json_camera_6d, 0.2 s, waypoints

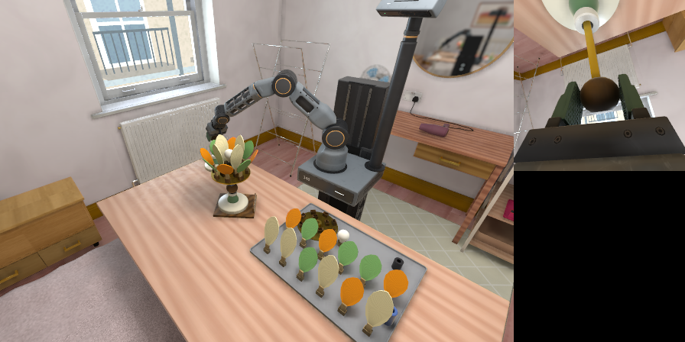R -235 -187 1370, -35 45 82, -83 26 -50, 50. Base. Camera 1573, -1 -84 -54
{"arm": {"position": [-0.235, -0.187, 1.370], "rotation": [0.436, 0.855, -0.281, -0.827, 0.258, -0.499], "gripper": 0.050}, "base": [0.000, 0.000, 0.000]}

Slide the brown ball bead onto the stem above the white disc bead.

{"arm": {"position": [-0.235, -0.164, 1.386], "rotation": [0.436, 0.855, -0.280, -0.827, 0.257, -0.500], "gripper": 0.045}, "base": [0.000, 0.000, 0.000]}
